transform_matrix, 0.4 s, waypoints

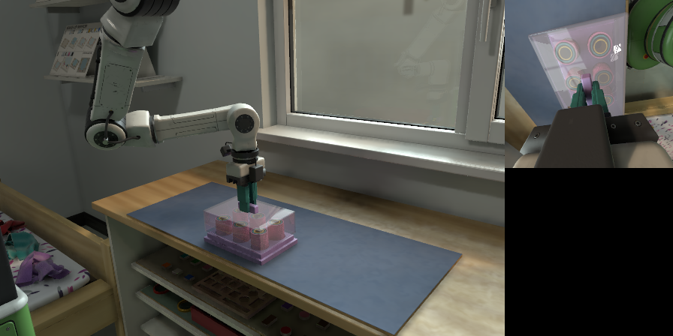R 553 -22 115, 0 0 -100, -100 0 0, 15. Base. Camera -179 -735 549, 69 65 -31, 67 -74 -5
matrix: -0.003 -1.000 -0.003 0.553 -1.000 0.003 -0.002 -0.022 0.002 0.003 -1.000 0.115; gripper: 0.015
base: 0.000 0.000 0.000

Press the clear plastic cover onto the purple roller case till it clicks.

matrix: -0.004 -1.000 -0.003 0.553 -1.000 0.004 -0.003 -0.022 0.003 0.003 -1.000 0.103; gripper: 0.008
